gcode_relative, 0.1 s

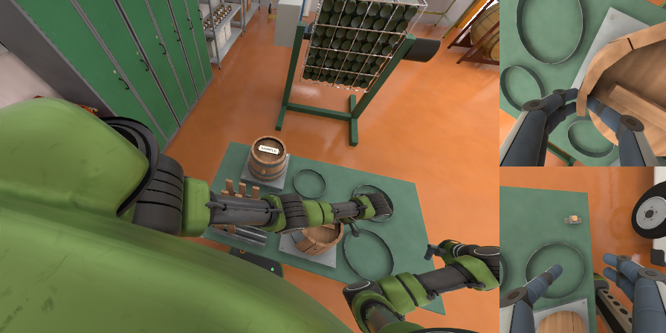R 427 -576 264, -23 -26 -94, -93 -24 30, 59, tips 0 -39 145, 12 37 146, -12 37 146. L 461 -253 190, 14 -20 -97, -56 79 -25, 8, tips 0 12 145, 12 -13 146, -12 -13 147. Base. Camera 93 30 1004, 44 25 -86, 50 -87 0

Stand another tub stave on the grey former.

T1 G91 G1 X0.0 Y0.0 Z0.0 A0.0 B0.0 C0.0 S59.3
T2 G91 G1 X0.0 Y0.0 Z0.0 A0.0 B0.0 C0.0 S10.1
T2 M100 (index) 0.0 -3.1 0.0
T2 M100 (middle) 0.0 -3.1 0.0
